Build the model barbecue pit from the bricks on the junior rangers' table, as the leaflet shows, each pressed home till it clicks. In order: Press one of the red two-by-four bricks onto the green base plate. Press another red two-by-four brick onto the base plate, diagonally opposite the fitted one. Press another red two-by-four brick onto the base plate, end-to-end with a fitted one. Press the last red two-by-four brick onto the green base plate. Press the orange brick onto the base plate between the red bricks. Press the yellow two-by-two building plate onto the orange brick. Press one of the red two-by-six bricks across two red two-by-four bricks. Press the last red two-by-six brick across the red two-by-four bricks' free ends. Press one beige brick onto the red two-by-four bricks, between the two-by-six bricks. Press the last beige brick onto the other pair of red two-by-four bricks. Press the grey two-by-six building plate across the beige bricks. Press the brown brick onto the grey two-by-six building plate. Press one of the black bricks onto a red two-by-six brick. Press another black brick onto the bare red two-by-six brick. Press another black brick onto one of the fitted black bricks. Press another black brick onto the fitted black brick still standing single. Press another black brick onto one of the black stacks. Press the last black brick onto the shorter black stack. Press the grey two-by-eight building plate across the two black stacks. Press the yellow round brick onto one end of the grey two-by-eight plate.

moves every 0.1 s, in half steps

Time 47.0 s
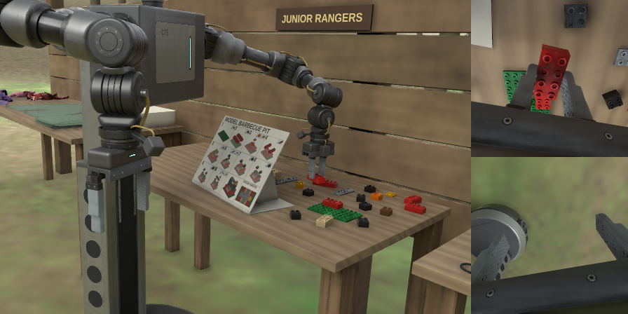C513 R454574441500600500458500409110e398489458 L576613653499600500585500553031e554521703

L536522381499484498500e527526385
L536522381499484498500e522520379
L536522381501482498500e514518373
L536522383500482500500
L528528402500484500500
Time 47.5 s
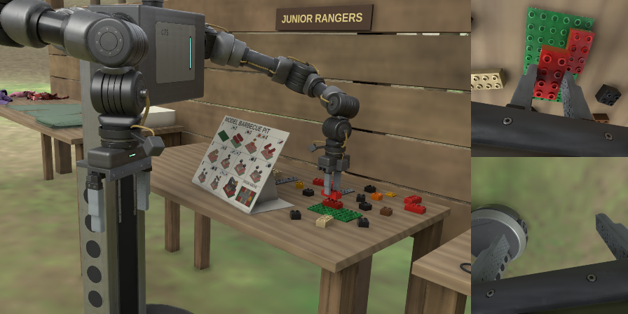C513 R454574441500600500458500409110e398489458 L584618625500600500577500564031e559525674

L521536429500488500500
L511534462
L506524485
L502514499499500498500
L499508502
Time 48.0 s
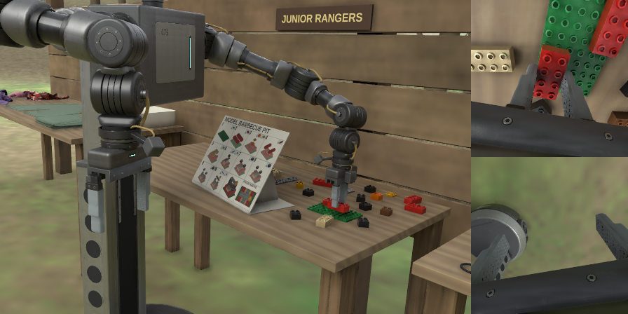C513 R454574441500600500458500409110e398489458 L588624615500600500573500568031e557529660

hold
hold
L500502500
L498510499
L496518499
